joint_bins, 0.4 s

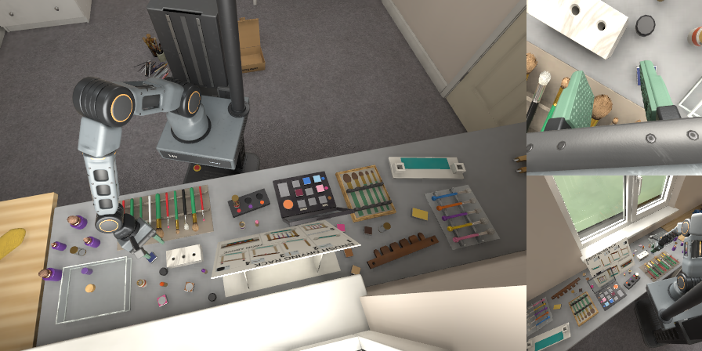R joints 12 39 109 52 36 64, 525 -8 882, 21 42 -88, 87 -49 -3, 50. Torso joints 530. Base. Camera 633 385 1804, -43 -7 -90, -17 98 1

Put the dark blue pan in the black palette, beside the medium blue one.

145 148 111 141 129 108 136 128 128 128 128
